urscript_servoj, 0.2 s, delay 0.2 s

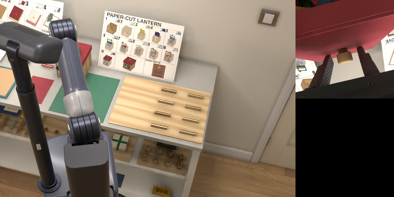R joints -9 54 86 66 -24 -46, 694 22 154, 76 -25 -60, 31 95 0, 47. Torso joints 590. Base. Camera -895 -8 1583, 64 -15 -75, -17 -98 5
servoj([-0.1637, 0.9401, 1.5045, 1.1441, -0.4145, -0.8079])
rq_move(146)
set_torso([0.590])
set_base([0.000, 0.000, 0.0000])

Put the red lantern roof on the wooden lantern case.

servoj([-0.1688, 0.9193, 1.5281, 1.1446, -0.4179, -0.8034])
rq_move(138)
set_base([0.000, 0.000, -0.0001])
